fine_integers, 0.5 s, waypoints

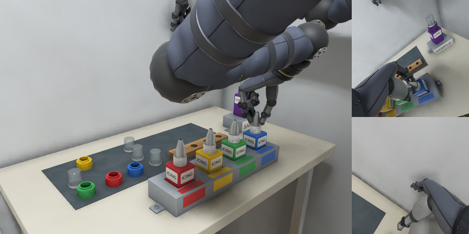R 681 -190 314, 0 0 -100, 100 0 0, 96, tips 15 -12 123, 21 106 124, 4 106 125, -13 107 122, -28 104 102. L 382 -131 117, 0 0 -100, -100 0 0, 11, tips 15 -34 124, 24 -60 125, 6 -59 125, -10 -43 56, -22 -42 51. Camera 21 504 374, 67 -66 -34, -70 -72 0
68058,-19004,31394,-22217,-22203,11,9600,1495,-1205,12306,2111,10567,12423,395,10634,12532,-1254,10670,12162,-2815,10437,10222,38197,-13138,11712,-22247,22164,21,1057,1545,-3363,12442,2352,-5980,12505,609,-5861,12527,-1003,-4266,5587,-2180,-4193,5072

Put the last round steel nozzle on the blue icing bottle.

68059,-19002,31394,-22223,-22200,8,9600,1492,-1200,12307,2112,10562,12425,393,10631,12533,-1256,10666,12164,-2816,10434,10224,38211,-13052,11795,-22248,22165,23,2121,1484,-2654,12463,2446,-6718,12516,614,-6676,12577,-1055,-4219,5638,-2138,-4195,5062
